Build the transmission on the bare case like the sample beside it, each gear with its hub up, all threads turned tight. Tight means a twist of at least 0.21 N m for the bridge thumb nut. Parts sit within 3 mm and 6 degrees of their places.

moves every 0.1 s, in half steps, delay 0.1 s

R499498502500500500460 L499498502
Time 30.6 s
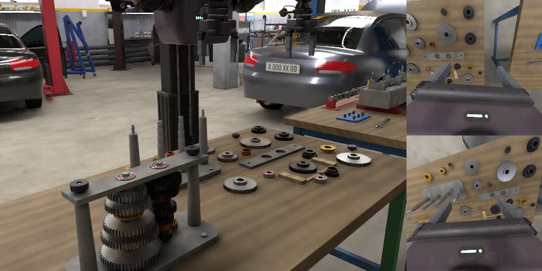C517 R513534547499600499583501556110e441449540 L590533596500600500583500556110e611445665

R499498502500472500460e506478509
R498500503500426500460e507452522
R498498503500400500500e508458520
R498498503500394500460
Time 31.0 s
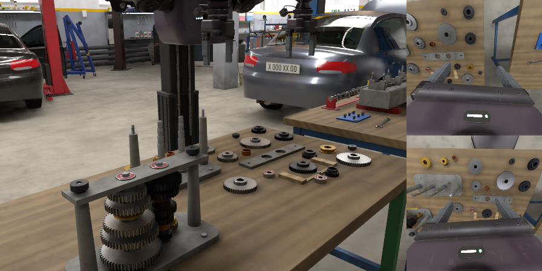C517 R513533547499600500548501588087e442442544 L590533596500600500583500556110e611445665

R499498502501394498466e507486507
R497500501500394500500 L497500501
R499498502500394500500
R499500502500394500500
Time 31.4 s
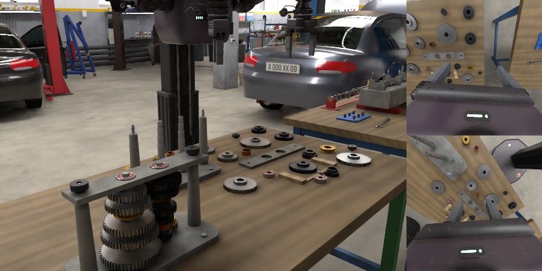C517 R513534548499600500479500598053e442440545 L590533596500600500583500556110e611444665

R499498502501394498500
R499498502500392500500
R497498501498392499500e508484510
R499498502501394498500
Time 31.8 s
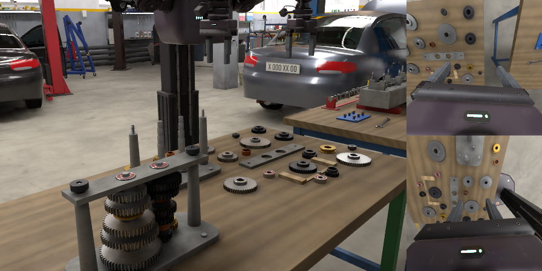C517 R513534547499600500414499550053e443438546 L590533596500600500583500556110e611445665

R498498503500394500500e504502498
R499500502498394499500
R497500501500394500500
R497500501500392500500
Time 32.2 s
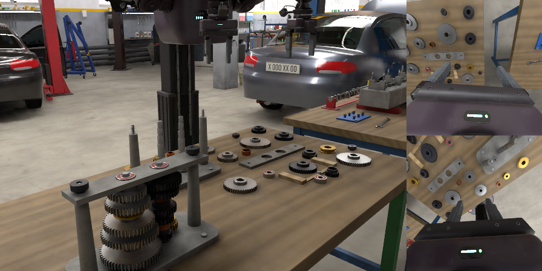C517 R513534547499600499404499471053e443436547 L590533596500600500583500556110e611444665

R499498502500392500500e502508494
R498498503500394500500
R498500503501394498500
R497500501500392500500e504498501
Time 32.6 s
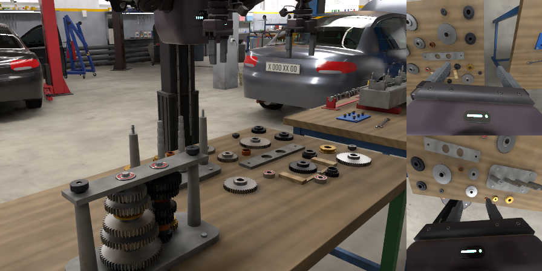C517 R513534547499600499456499410053e443436547 L590533596500600500583500556110e611445665

R499498502500392500500e504504498
R499498502500394500500
R506512509502418497500
R517532521505456492500
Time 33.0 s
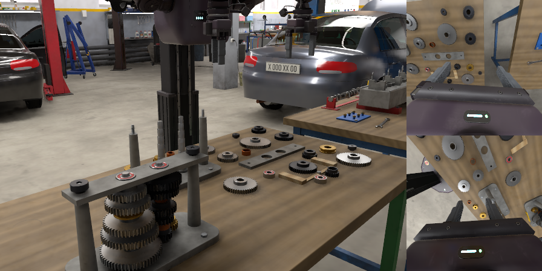C517 R513534548499600499534500406053e443436547 L590533596500600500583500556110e611445665

R530554531509478489500
R539570540513480487500e531554468
R545576544515476484500e527568463
R547578545517476482500e530566469
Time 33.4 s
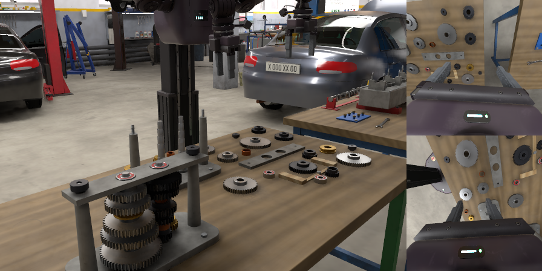C517 R521547555507599509553504416053e448443543 L590533596500600500583500556110e611445665

R544580546517476482500e536560478
R543578547515476481500
R543578547515476481500
R544578546516474482500
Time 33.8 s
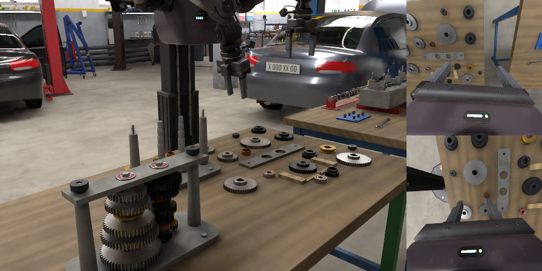C517 R533567567518595525571505430053e458460536 L590533596500600500583500556110e611445665

R544578546517474482500e543578492
R544578546517476482500e542586499
R543576545515478484500e544584502
R543576545514476483500e549574513
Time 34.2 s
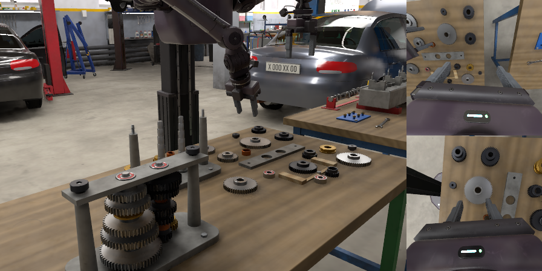C517 R543585577522588541584504446053e467478536 L590533596500600500583500556110e611444665

R536564540513480484500
R524548530509486489500
R513526516504492493500
R504508505
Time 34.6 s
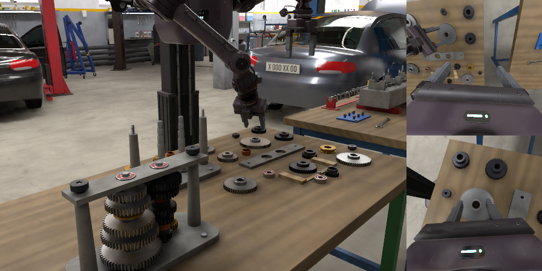C517 R549596583524583550590501456053e474487538 L590533596500600500583500556110e611444665

R499500502501500498500
R497498501
hold
R500508500
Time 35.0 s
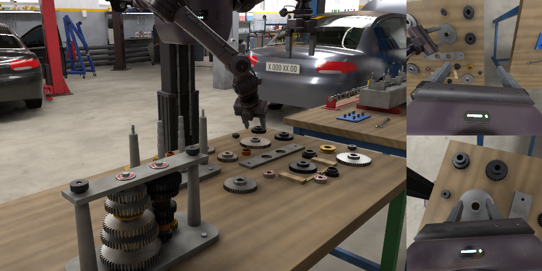C517 R549597584525582551590500456053e475488539 L590533596500600500583500556110e611444665

R502524501
R501536503
R499542502
R499538502
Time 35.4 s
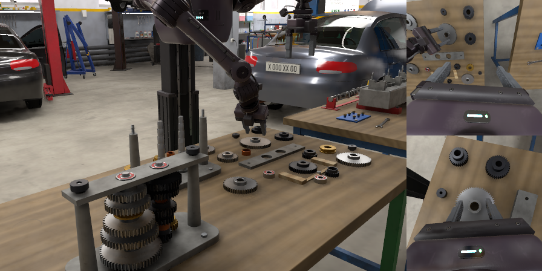C517 R550604584524582551590500457053e477493541 L590533596500600500583500556110e611444665

R497526501
R497514501
hold
hold
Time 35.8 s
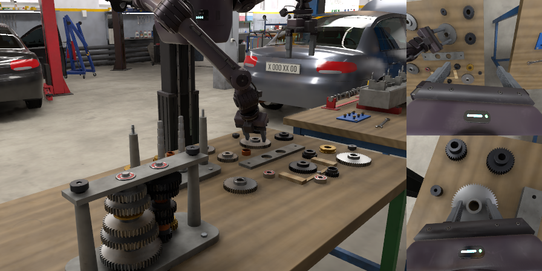C517 R550608584525582551590500456053e478496542 L590533596500600500583500556110e611444665

R497502501500500500460
R497502501500500500460
R497502501498500499460
hold
R499502502498500499460
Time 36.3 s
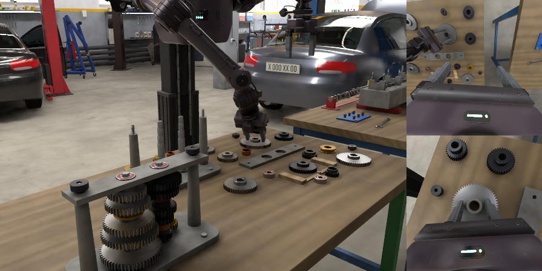C517 R550608584524582551590500457038e478496542 L590533596500600500583500556110e611444665

R499502502500500500462
hold
R498484499
R497460498498502499500
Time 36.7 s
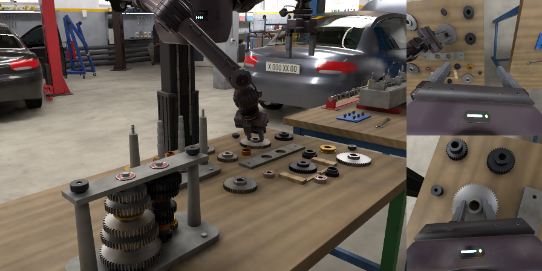C517 R550608583524583551590501457037e478495542 L590533596500600500583500556110e611444665

R492426490499506497500
R478404476501512498500
R466398464501518498500
R464402460501520498500
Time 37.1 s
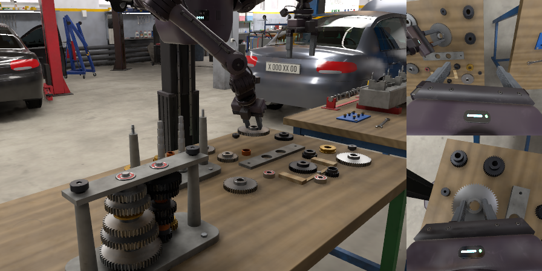C517 R547593580528583548587500450037e471487537 L590533596500600500583500556110e611444665

R463406459503520499500
R463408459503520499500
R462410456500520500500
R458416451500524500500
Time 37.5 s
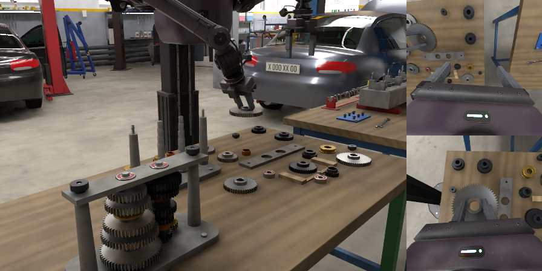C517 R538573570535583544578500437037e452475534 L590533596500600500583500556110e611444665

R451424444501528498500
R443434437501530498500e404474523
R440450432501532498500e402496529
R436464427501534498500e403514535
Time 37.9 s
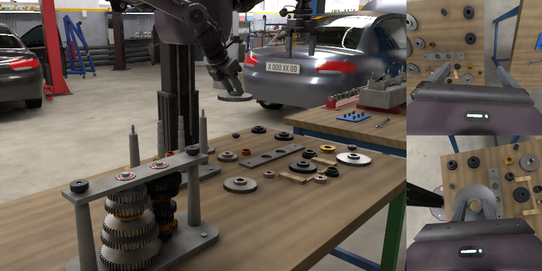C517 R526557555545583534560500420037e425468539 L590533596500600500583500556110e611445665

R435480424500536500500e417518536
R435490424500536500500e430516538
R436498427500534500500
R436498427500536500500
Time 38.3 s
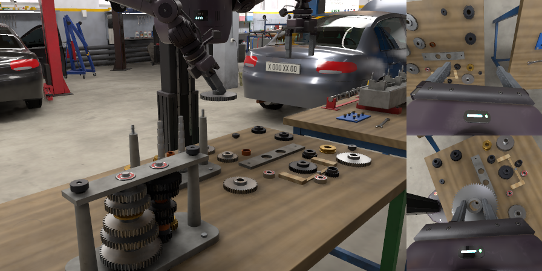C517 R511556538552583520536500407037e407472548 L590533596500600500583500556110e611445665

R436498427500536500500
R435500428500536500500
R437498428498536499500
R436498429498534499500
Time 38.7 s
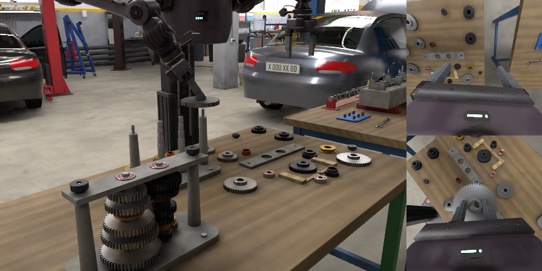C517 R497557521556583505509500400037e396476557 L590533596500600500583500556110e611445665

R435498428500534500500
R435496428500536500500
R435496428498536499500
R433498430498534499500
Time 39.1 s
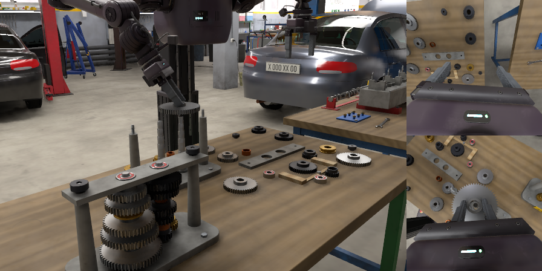C517 R482558504555583490481500402037e391479563 L590533596500600500583500556110e611445665

R441496440500530500500
R457494455500522500500
R475494476498512499500
R492492495498504499500
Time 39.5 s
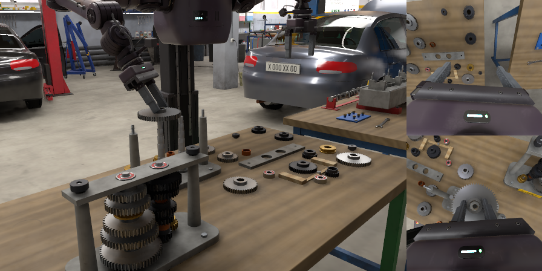C517 R473558493553583481465500406037e390479564 L589533596500600500583500556110e611445665

hold
hold
hold
hold
hold
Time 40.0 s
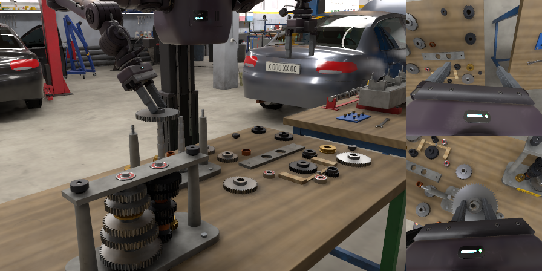C517 R472558493553583480465500407037e390479564 L590533596500600500583500556110e611445665

R500490507
R500488507
hold
hold
hold
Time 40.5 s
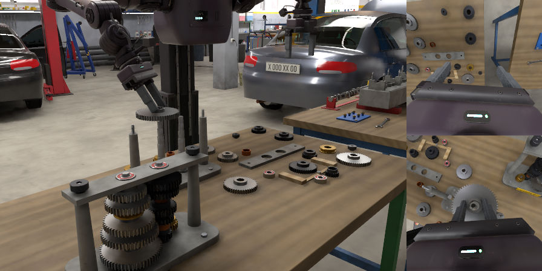C517 R472558493553583480465500406037e390479565 L590533596500600500583500556110e611445665

hold
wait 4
R504506508
R507522512
R502536511
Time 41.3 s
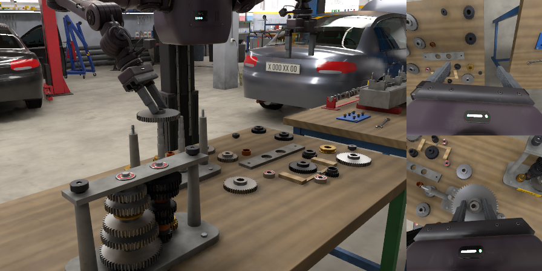C517 R473561494553583480465500406037e390479564 L590533596500600500583500556110e611445665

R499542504
R498544503
R499544504
R498544506
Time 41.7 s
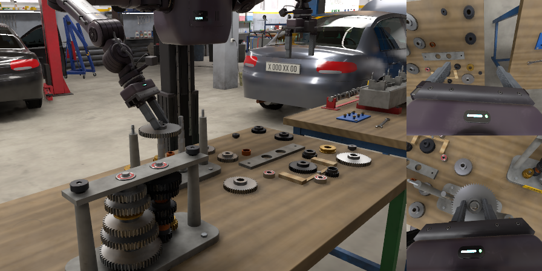C517 R473573494553583480465500406037e393479561 L590533596500600500583500556110e611445665

R498544506
R498544503
R498544503
R497546505
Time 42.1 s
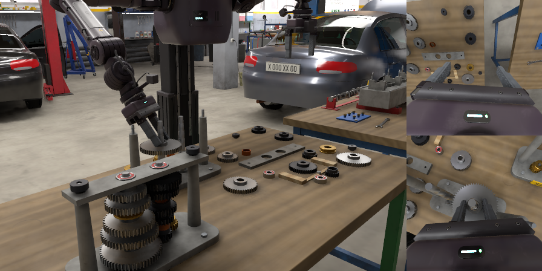C517 R473585494553583480465500406037e397481556 L590533596500600500583500556110e611445665

R498544503
R499542504
R499538504
R497530505
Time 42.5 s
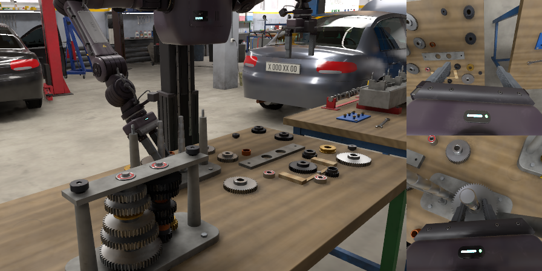C517 R474595494553582480465500406037e401483552 L590533596500600500583500556110e611445665

R498522503
R498516503
R498512503
R498504503
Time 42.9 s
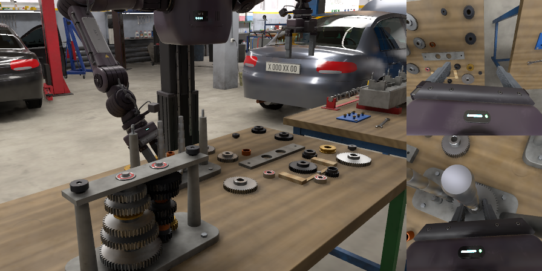C517 R474602494553583480465500406037e406486549 L590533596500600500583500556110e611445665

hold
hold
R501496503499500502514
hold
hold
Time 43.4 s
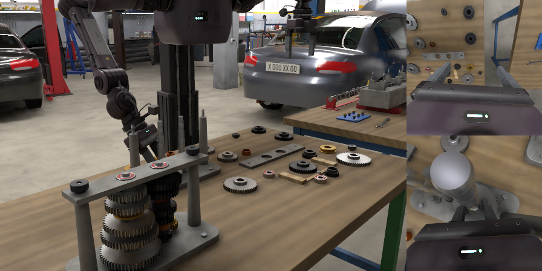C517 R474602494552583480465500406037e406486549 L590533596500600500583500556110e611445665

hold
R497500505
hold
R497498505
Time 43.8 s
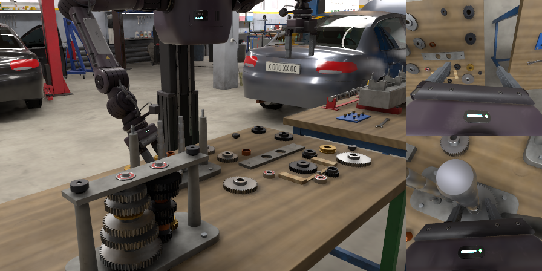C517 R474602494553583480465500406051e406486549 L590533596500600500583500556110e611445665

R482486510e480502516
R464474519500502500500
R452468533500504500500
R452464545498508499500
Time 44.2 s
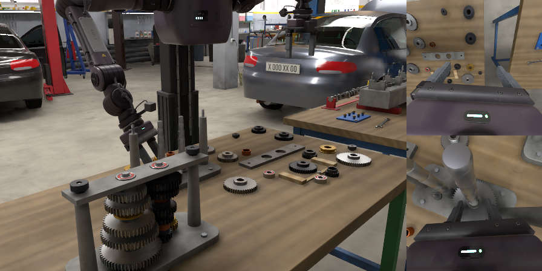C517 R469600496552583480464500407051e401486553 L590533596500600500583500556110e611445665

R472476565500516500500
R496492583500526500500
R506500590500530500500
R507502591500530500500
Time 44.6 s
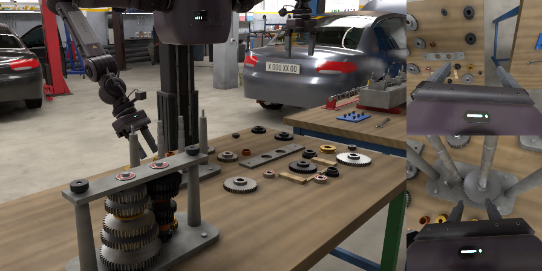C517 R463595512549583472450500414051e389481566 L589533596500600500583500556110e611445665

R508502589500530500500
R506502585500528500500
R507502567500522500500
R505502547500516500500
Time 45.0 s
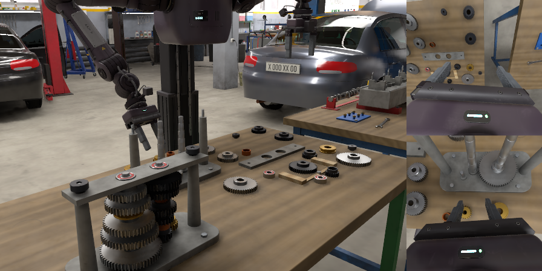C517 R464596531541583462432500427051e387480569 L590533596500600500583500556110e611445665

R502500525
hold
hold
hold
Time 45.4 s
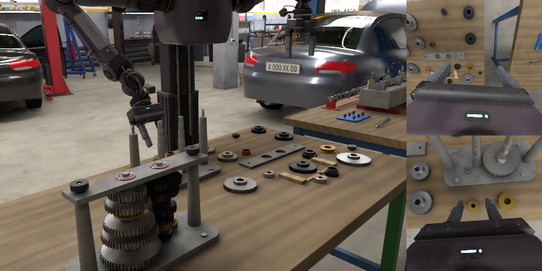C517 R465596535539583460428500430051e387480569 L590533596500600500583500556110e611445665

hold
hold
R501500503
hold
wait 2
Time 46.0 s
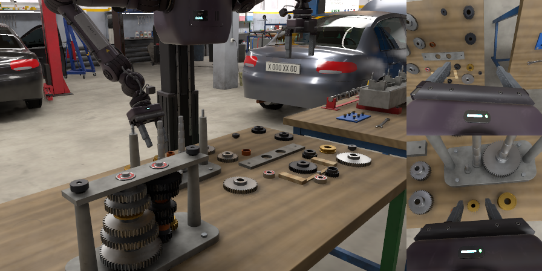C517 R465596535539583460429500430051e387480568 L590533596500600500583500556110e611445665

R505514503
R508530505
R507540504
R503540502
